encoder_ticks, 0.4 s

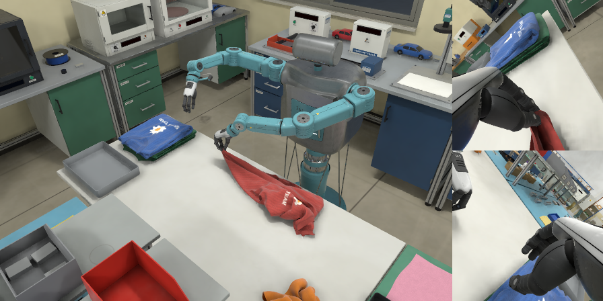R joints 95 92 -78 95 110 -53 -27, 498 -486 212, 16 7 -98, 89 41 18, 40, tips 15 20 125, 21 75 125, 4 74 125. L joints 87 -20 -85 46 79 -48 -6, 512 -246 78, 1 -5 -100, -34 94 -5, 0, tips 15 -38 126, 22 -51 126, 6 -49 125. Torso joints 250. Base. Camera 1556 858 1204, -56 -57 -60, -70 72 -4
3129,3094,1161,3131,3301,1441,1744,40,15,20,125,21,75,125,4,74,125,3035,1820,1075,2572,2947,1501,1978,0,15,-38,126,22,-51,126,6,-49,125,250,0,0,2048

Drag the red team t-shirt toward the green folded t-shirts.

3130,3094,1161,3132,3300,1441,1745,40,15,20,125,21,74,125,4,74,125,3035,1820,1075,2572,2947,1502,1978,0,19,-74,108,18,-28,114,5,-39,120,250,0,-11,2048
